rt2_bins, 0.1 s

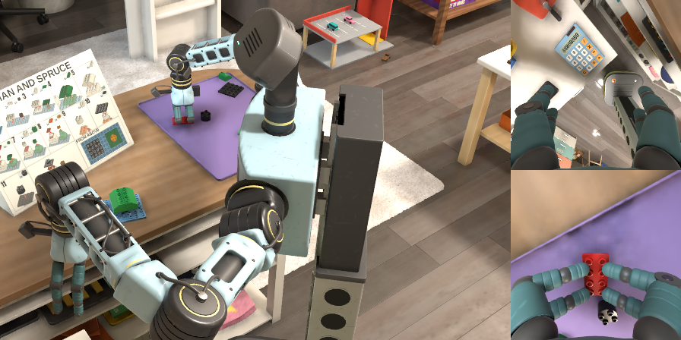R 386 -575 14, 0 0 -100, 33 -95 0, 14, tips 19 -15 109, 19 15 109, -19 15 109, -19 -15 109. L 369 323 287, 0 0 -100, 0 -100 0, 112, tips 19 66 131, 19 -66 131, -19 -66 131, -19 66 131. Base. Camera -25 1112 1231, 8 -77 -63, -99 -13 3

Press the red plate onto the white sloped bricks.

0 129 132 140 128 128 124 255 128 128 128 128 128 128 128 128 128 128 128 128 128 128 128 128 128 128 0 128 128 128 128 128 128 128 128 128 128 128 128 128 128 128
